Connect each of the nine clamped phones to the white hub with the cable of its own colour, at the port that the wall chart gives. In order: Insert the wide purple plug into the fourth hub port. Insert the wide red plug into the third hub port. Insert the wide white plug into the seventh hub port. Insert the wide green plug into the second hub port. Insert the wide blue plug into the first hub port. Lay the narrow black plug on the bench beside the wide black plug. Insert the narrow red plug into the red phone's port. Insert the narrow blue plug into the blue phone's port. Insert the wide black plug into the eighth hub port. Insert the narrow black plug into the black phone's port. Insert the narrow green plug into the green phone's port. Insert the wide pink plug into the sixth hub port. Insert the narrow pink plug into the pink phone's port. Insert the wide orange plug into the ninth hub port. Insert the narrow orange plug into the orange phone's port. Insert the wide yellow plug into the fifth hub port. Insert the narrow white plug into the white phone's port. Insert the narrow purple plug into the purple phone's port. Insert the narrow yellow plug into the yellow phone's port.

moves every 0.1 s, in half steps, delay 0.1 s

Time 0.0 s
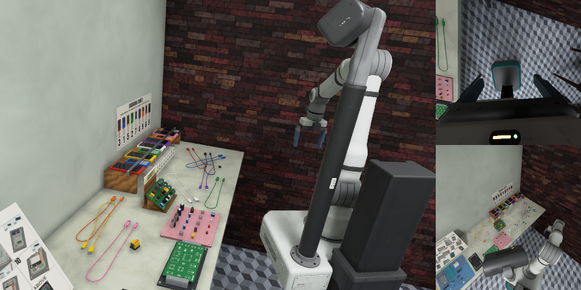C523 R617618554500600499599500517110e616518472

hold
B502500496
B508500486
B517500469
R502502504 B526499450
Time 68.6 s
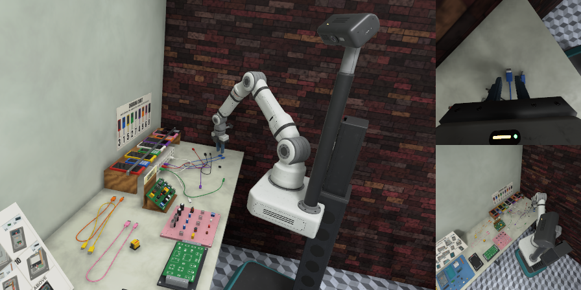C523 R525688670514598514570500429028e551562609

R500518500
R500512500
R500510500
R500508500
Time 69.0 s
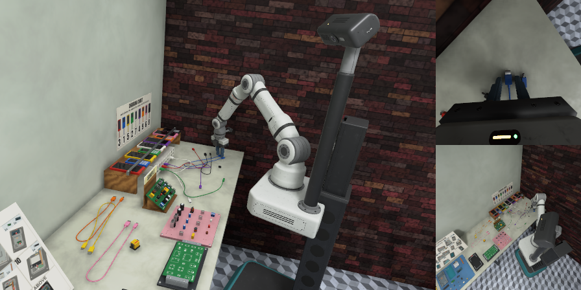C523 R525692670514598514570500429028e550565610

R500506500
R500504500
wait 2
R500504500500498500472
hold
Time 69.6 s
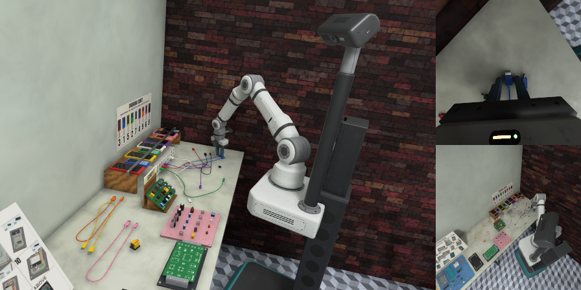C523 R525693670514598514570500429028e550565611

hold
hold
R498504501
hold
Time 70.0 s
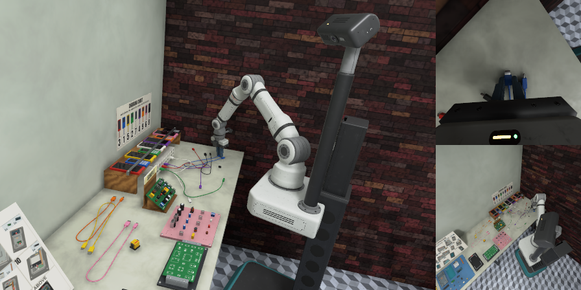C523 R525693670514598514571500430015e550565611

hold
hold
R498480501
R494456507500494500500
R477434529502476499500
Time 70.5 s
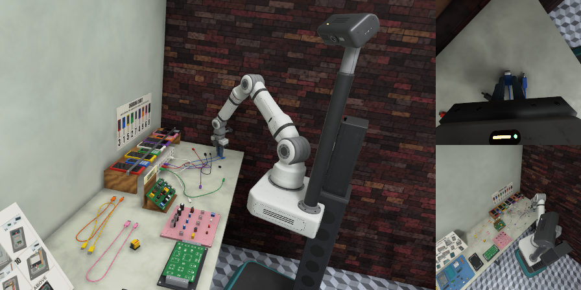C523 R525689671514598515572500431015e550563609

R456428551502454499500
R423428560499436498500
R396432548500426500500
R380434513502424499500
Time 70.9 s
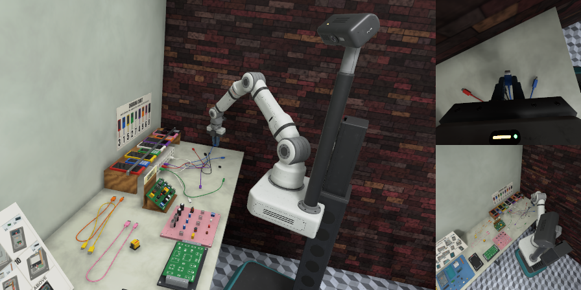C523 R511675681507598519593500464015e549562608

R380436476502424499500
R391440437502428499500
R408446408501430502500
R423454387501432502500
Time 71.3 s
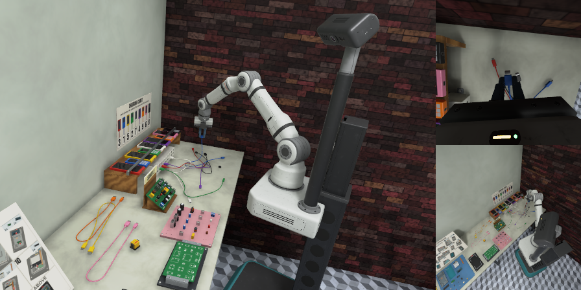C523 R489663671497598521599500514015e543557599

R433462376500432500500
R441474369500432500500
R448482366500432500500
R457490360500434500500
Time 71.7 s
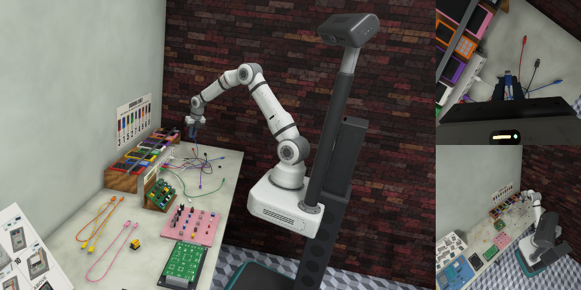C523 R477657645487597518582500558015e542547585

R464496357499436498500
R470502356499438498500
R472504356498442501500
R477504356498448501500
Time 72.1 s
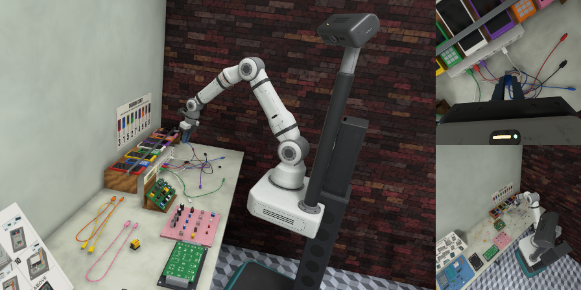C523 R470657617481598512550499587015e541541572

R479508357498452501500
R475526363500458500500
R469552379500464500500
R460588419499476498500
